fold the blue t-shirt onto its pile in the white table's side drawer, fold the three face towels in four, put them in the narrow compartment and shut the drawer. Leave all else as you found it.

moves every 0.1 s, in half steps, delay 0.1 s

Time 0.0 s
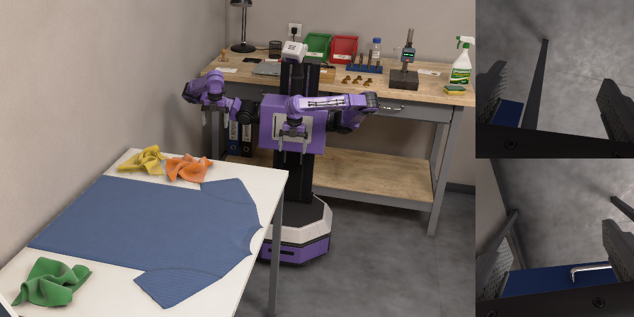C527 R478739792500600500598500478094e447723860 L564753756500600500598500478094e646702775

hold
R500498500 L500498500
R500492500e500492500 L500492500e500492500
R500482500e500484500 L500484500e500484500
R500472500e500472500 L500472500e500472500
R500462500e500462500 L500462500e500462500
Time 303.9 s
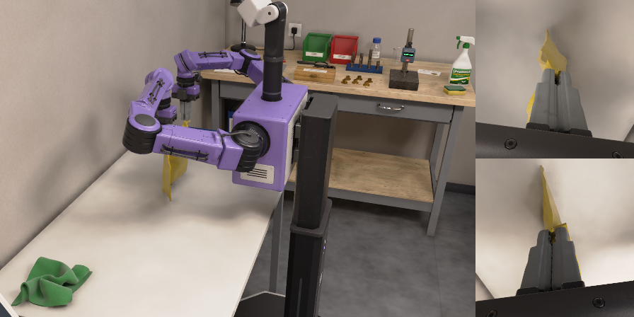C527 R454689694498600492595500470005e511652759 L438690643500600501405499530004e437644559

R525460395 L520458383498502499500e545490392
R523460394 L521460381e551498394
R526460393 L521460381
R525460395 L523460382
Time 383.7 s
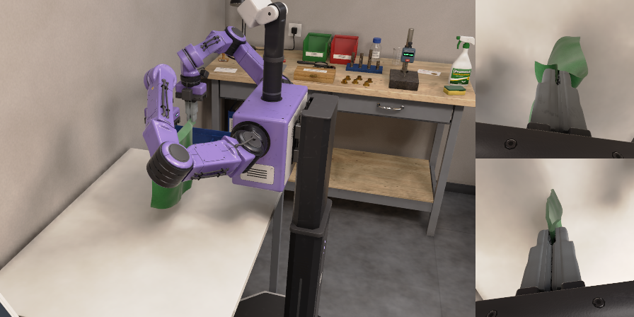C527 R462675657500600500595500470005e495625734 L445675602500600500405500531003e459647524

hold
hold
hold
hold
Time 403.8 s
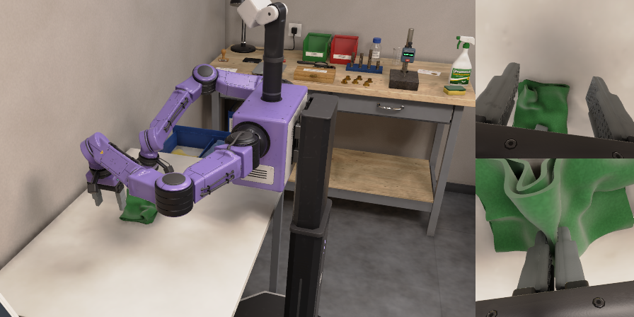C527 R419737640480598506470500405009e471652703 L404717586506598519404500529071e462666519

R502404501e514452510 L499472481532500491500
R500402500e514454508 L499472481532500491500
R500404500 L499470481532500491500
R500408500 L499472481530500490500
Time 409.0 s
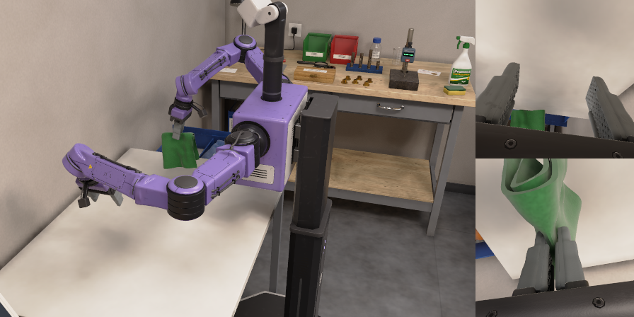C527 R446708695479598506470499405009e510639755 L404709581515586548404500529071e469665514

R542502632e612550550
R533506635506500495500e603552539
R528506638507500496500
R525506639
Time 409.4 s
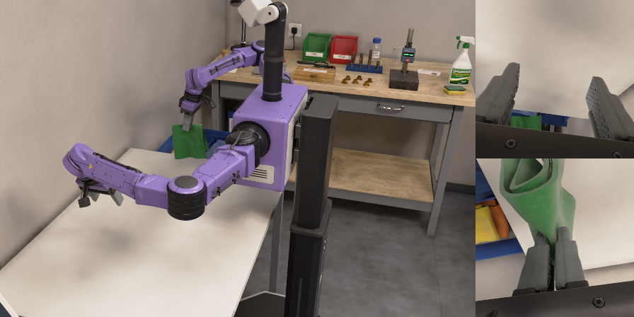C527 R453709717480598507470500405009e532648765 L404709581515586548404500529071e469665514

R525506639509500498500
R527506640509500498500
R526506642509500497500
R526506642507500496500
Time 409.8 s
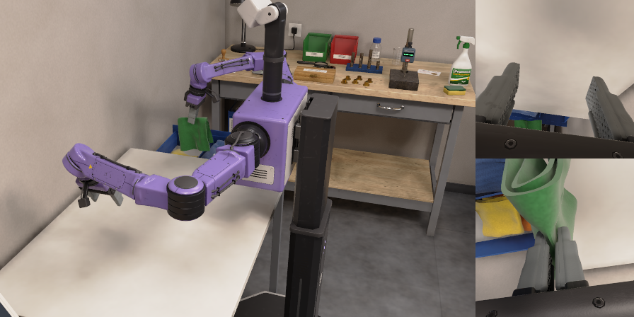C527 R457709738481598510470504405009e545655767 L404709581515586548404500529071e469665514

R523508640507500496500
R506516633507500496500
R489526626509500497500
R473534619
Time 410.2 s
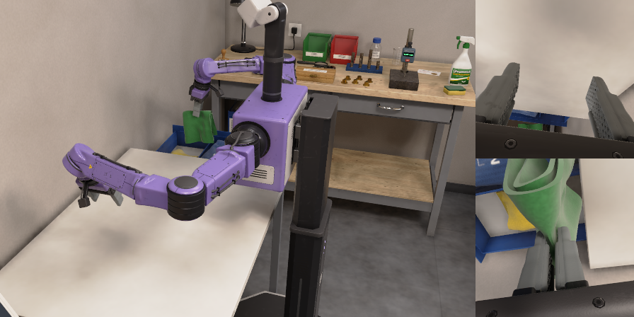C527 R459711758483598513470507405009e551660767 L404709581515586548404500529071e469665514

R465538617509500498500
R461540616509500498500
R461540616509500498500
R461540616509500498500e448492501
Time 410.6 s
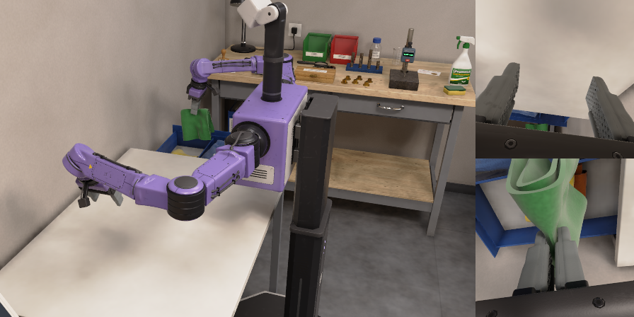C527 R454717776484597516470511405009e546658767 L404709581515586548404500529071e469665514

R461538616509500498500e444496500
R459538615509500498500
R462540612509500498500
R471546598508500500500
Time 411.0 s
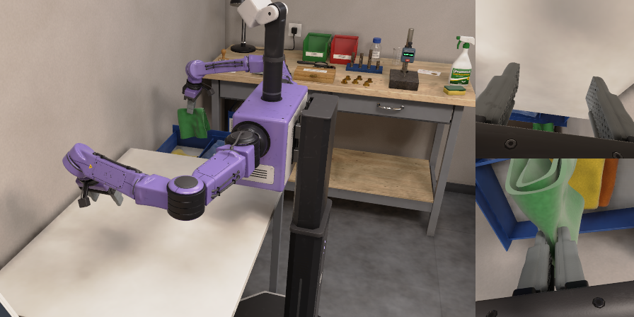C527 R448723793486597520470515406009e537657767 L404709581515586548404500529071e469665514

R484552581508500500500
R494558567
R500560563506498500500
R501562559506498500500
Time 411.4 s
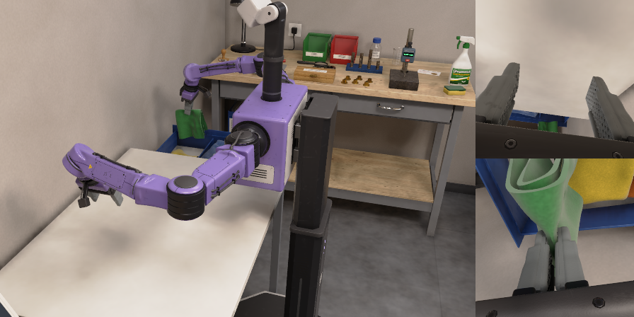C527 R445731806486596523470517406009e530659766 L404709581515586548404500529071e469665514

R500558556
R500544542504500499500
hold
hold
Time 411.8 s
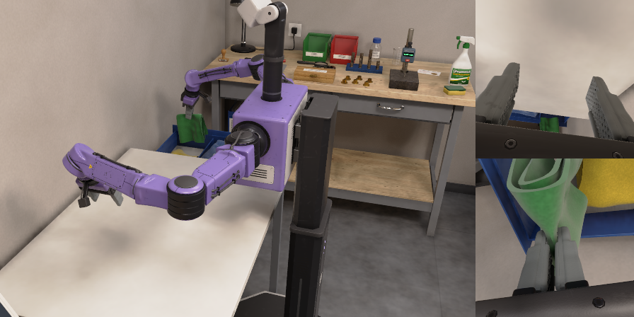C527 R446739814486596524470519406009e525661766 L404709581515586548404500529071e469665514

hold
R500500500
hold
R500500500502500499500
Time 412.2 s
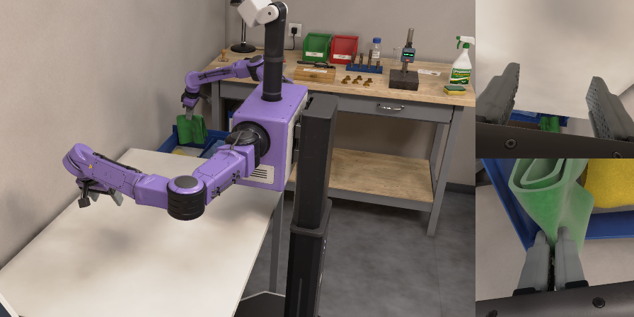C527 R446740814486596525470520407009e525661765 L404709581515586548404500529071e469665514

R500500500
hold
hold
hold
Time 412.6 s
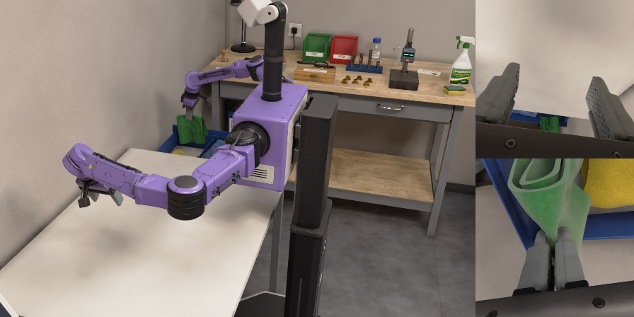C527 R446740814487596525470521407009e525661765 L404709581515586548404500529071e469665514

hold
hold
hold
hold
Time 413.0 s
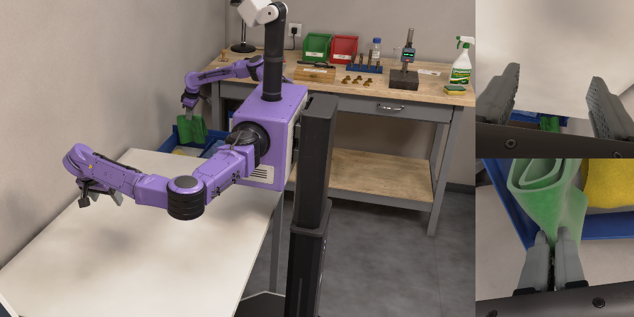C527 R446740814487596525470521407009e525661765 L404709581515586548404500529071e469665514

hold
hold
hold
hold
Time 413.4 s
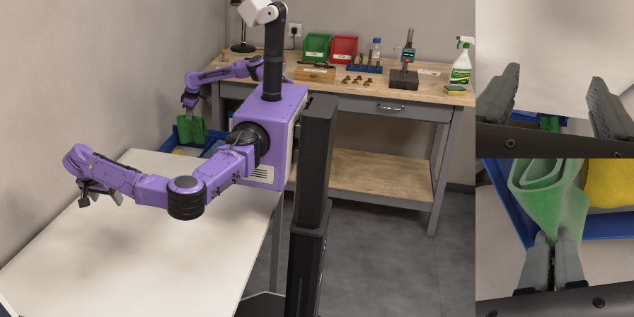C527 R446740814487596525470521407009e525661765 L404709581515586548404500529071e469665514

hold
hold
hold
hold
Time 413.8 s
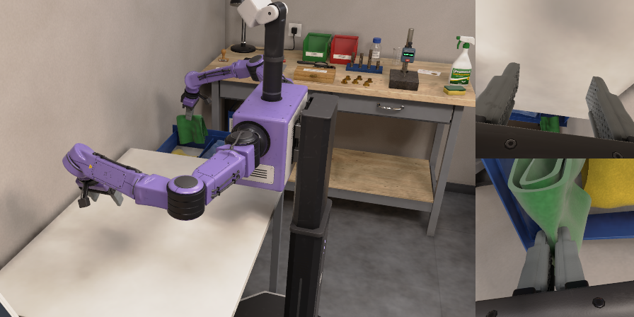C527 R446740814487596525470521407009e525661765 L404709581515586548404500529071e469665514

hold
hold
hold
hold
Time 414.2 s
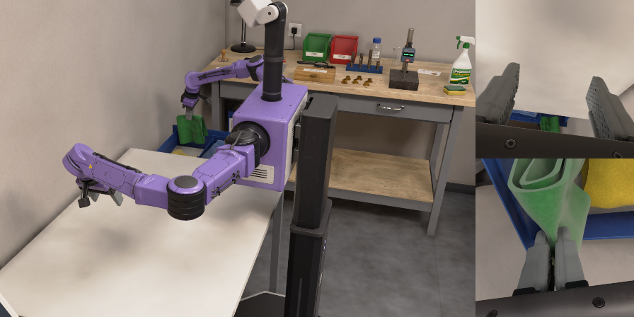C527 R446740814487596525470521407009e525661765 L404709581515586548404500529071e469665514

R502512507502500501500
R504526514
R506538521504500499500
R508542523
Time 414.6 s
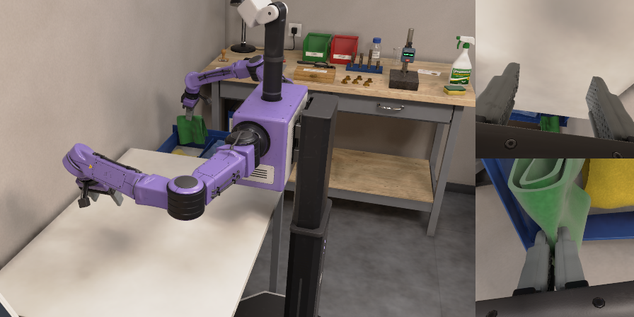C527 R446742815486596526470521407009e524662765 L404709581515586548404500529071e469665514

R507542525507500498500
R508540521
R503532505507500498500
R496524486509500498500e498508501
